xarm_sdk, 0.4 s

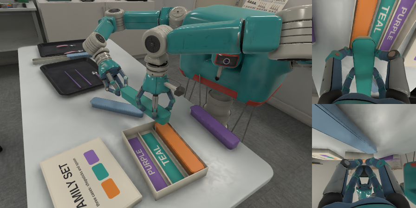R 472 -187 80, 2 78 -62, -70 45 55, 12, tips 0 -13 123, 14 0 123, 0 12 122, -12 0 123. L 474 -8 100, 0 -1 -100, 72 70 -1, 56, tips 0 35 122, 35 0 122, 0 -35 123, -35 0 122. Base. Camera 825 326 455, -60 -56 -57, -71 70 6
right.set_servo_cartesian([471.8, -187.4, 80.0, 138.3, 34.0, -149.4])
right.set_gripper_position(83)
right.move_thumb(0.0, -13.4, 123.0)
right.move_index(13.7, 0.0, 123.3)
right.move_middle(0.0, 12.3, 122.4)
right.move_ring(-12.3, 0.0, 122.7)
left.set_servo_cartesian([473.8, -7.5, 100.2, -179.7, 0.1, 134.3])
left.set_gripper_position(379)
left.move_thumb(0.0, 34.5, 122.2)
left.move_index(35.1, 0.0, 122.2)
left.move_middle(0.0, -35.1, 122.6)
left.move_ring(-34.7, 0.0, 122.2)
base.move(0.0, 0.0, 0.0)

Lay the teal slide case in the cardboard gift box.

right.set_servo_cartesian([470.9, -212.5, 92.8, 145.1, 34.6, -141.7])
right.set_gripper_position(426)
right.move_thumb(0.0, -38.6, 123.0)
right.move_index(38.7, 0.0, 123.3)
right.move_middle(0.0, 43.2, 122.8)
right.move_ring(-43.2, 0.0, 122.5)
left.set_servo_cartesian([487.8, 19.4, 98.7, -179.8, -0.1, 131.4])
left.set_gripper_position(279)
left.move_thumb(0.0, 8.4, 111.6)
left.move_index(-1.9, 2.0, 104.1)
left.move_middle(4.0, 1.9, 105.6)
left.move_ring(1.3, 2.0, 104.2)
